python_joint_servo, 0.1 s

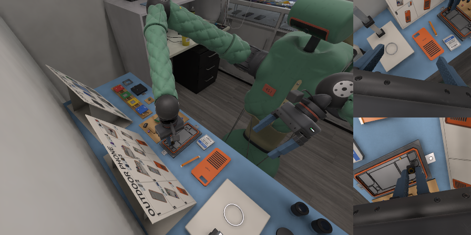R joints -50 141 49 114 114 -66 -23, 699 -173 880, 0 2 -100, 99 -14 0, 15. L joints 103 53 -69 142 -100 85 -139, 553 115 1067, 62 -27 -73, -65 -70 -29, 110. Torso joints 460. Base. Camera 914 156 1483, -40 -52 -75, -77 64 -4
right.servo_j([-0.879, 2.456, 0.863, 1.992, 1.986, -1.155, -0.401])
right.gripper.move(0.015)
left.servo_j([1.797, 0.933, -1.211, 2.479, -1.752, 1.491, -2.426])
left.gripper.move(0.110)
torso.move(0.460)
base.move(0.000, 0.000, 0.000)

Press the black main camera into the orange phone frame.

right.servo_j([-0.908, 2.474, 0.883, 1.975, 1.975, -1.154, -0.523])
right.gripper.move(0.013)
